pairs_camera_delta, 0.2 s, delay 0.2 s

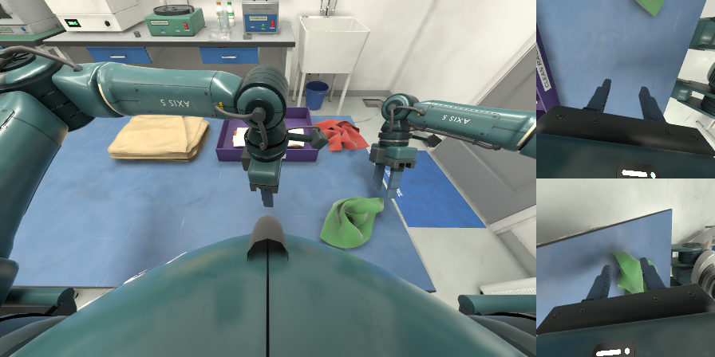R 316 31 490, 0 96 29, 0 29 -96, 50. L 5 27 393, 5 62 78, -15 78 -61, 50. Base. Head 0 52. Camera 468, 0 -62 -78

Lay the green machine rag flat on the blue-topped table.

R: position x=+0 y=+25 z=+7 | L: position x=+0 y=+0 z=+0 | base forward=+0 left=+0 turn_left=+0.0 | head pan=-0.1 tilt=+0.0
